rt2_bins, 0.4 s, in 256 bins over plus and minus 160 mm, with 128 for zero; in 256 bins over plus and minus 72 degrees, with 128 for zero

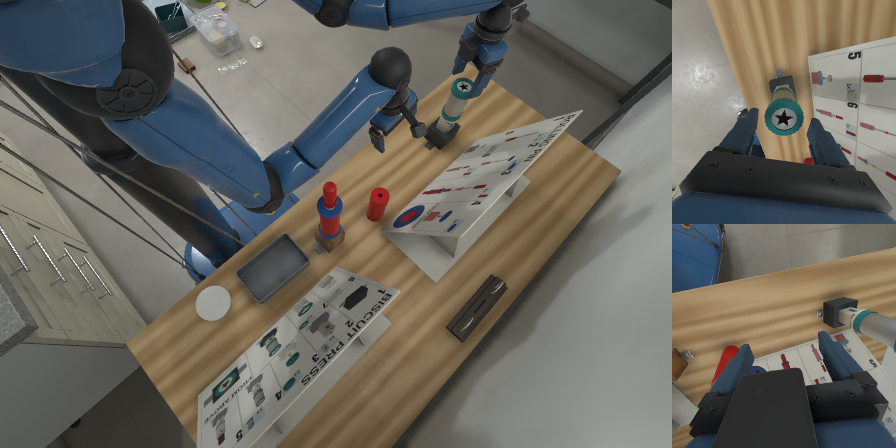R 478 -39 172, 24 11 -97, 80 54 26, 94. L 667 38 222, 3 -1 -100, 18 -98 2, 69. Base. Camera 236 -507 842, 8 36 -93, 98 -18 2

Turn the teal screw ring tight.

0 128 128 128 128 128 128 1 103 135 155 121 104 128 0 128 128 128
